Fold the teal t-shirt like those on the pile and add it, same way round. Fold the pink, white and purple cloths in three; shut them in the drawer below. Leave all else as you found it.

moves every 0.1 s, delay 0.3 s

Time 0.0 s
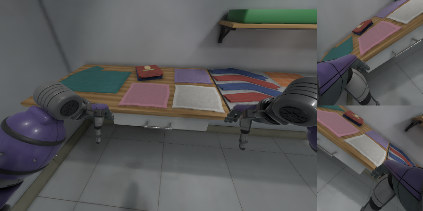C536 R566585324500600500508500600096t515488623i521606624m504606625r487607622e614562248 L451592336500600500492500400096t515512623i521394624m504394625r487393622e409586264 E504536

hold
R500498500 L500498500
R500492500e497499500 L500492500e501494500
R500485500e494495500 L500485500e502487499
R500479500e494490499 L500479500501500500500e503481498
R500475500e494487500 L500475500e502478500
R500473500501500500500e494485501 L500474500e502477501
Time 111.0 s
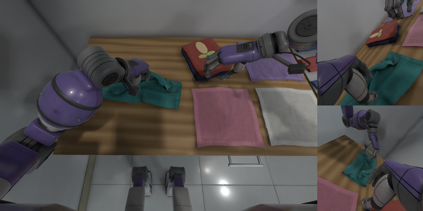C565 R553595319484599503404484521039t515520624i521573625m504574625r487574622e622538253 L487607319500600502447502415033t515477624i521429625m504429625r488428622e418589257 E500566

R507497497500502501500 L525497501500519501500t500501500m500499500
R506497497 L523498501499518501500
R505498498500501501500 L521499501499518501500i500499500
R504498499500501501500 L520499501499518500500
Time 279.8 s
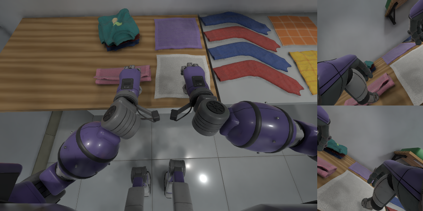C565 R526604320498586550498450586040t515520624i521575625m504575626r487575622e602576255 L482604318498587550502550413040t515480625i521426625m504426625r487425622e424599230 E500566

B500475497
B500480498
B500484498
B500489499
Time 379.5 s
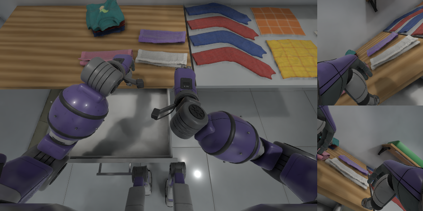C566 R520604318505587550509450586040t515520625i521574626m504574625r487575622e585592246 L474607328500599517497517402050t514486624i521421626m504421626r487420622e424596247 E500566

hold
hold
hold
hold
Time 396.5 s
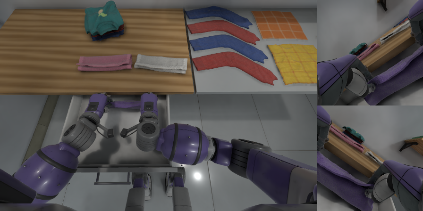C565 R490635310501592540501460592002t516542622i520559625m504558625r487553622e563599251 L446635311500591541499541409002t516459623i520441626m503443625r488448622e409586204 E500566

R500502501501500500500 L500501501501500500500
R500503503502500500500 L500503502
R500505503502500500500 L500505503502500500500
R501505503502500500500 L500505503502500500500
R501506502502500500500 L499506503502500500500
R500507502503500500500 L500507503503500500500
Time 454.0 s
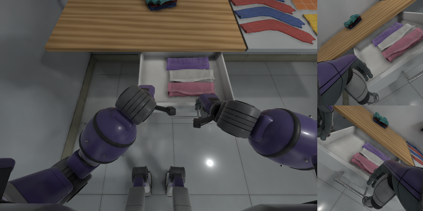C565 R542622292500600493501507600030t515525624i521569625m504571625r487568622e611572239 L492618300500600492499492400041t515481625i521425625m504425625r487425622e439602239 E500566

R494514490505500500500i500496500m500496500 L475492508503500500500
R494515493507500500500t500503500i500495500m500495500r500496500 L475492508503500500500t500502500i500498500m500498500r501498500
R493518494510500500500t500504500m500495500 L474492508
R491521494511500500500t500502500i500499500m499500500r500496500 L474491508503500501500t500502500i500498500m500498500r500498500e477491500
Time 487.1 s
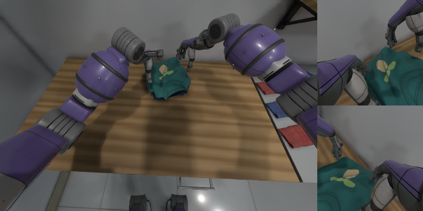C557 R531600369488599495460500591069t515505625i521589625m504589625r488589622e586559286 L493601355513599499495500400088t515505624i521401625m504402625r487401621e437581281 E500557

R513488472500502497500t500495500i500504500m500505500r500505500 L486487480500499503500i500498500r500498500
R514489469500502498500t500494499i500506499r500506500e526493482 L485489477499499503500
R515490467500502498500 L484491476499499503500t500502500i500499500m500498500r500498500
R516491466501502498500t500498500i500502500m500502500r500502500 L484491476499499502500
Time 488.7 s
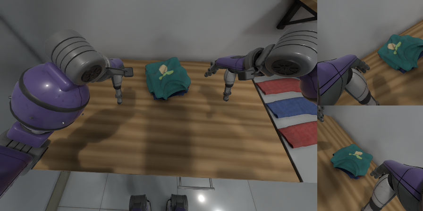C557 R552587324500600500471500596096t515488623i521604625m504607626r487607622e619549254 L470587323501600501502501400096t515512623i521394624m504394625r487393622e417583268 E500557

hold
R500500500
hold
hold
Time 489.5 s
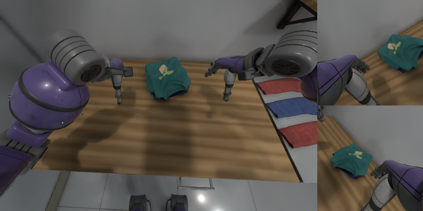C557 R552587324500600500471500596096t515488623i521604625m504607626r487607622e619549254 L470587323501600500502500400096t515512623i521394624m504394625r487393622e417583268 E500557

hold
hold
hold
hold
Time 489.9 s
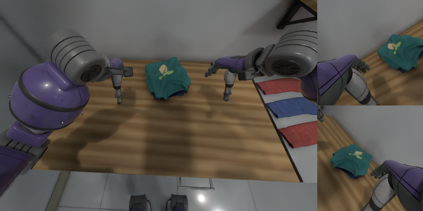C557 R552587324500600500471500596096t515488623i521604625m504607626r487607622e619549254 L470587323501600500502500400096t515512623i521394624m504394625r487393622e417583268 E500557

done
